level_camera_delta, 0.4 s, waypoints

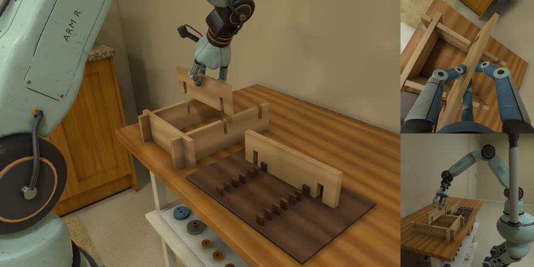R -18 307 892, -31 82 47, 83 -1 56, 17, tips 0 -9 147, 17 11 147, -16 11 147. Base. Camera 1315, -3 46 89, 100 7 0

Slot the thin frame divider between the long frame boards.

R499550503499498504485t500511495i497494498m505491496 B500500500
